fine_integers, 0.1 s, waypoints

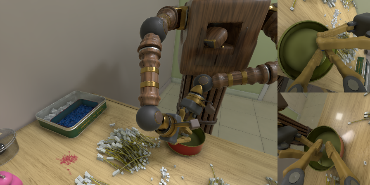R 499 -155 813, -43 62 -66, 74 -18 -65, 8. L 469 -176 801, 58 -38 -72, 43 -60 67, 6. Camera 887 -258 1204, -85 -15 -50, -17 99 -1
49902,-15547,81294,-19349,-12301,391,819,46898,-17571,80148,22975,8659,5872,634

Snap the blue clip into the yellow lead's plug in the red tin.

49779,-15569,81299,-19384,-12290,418,0,47053,-17435,80160,22978,8670,5906,0
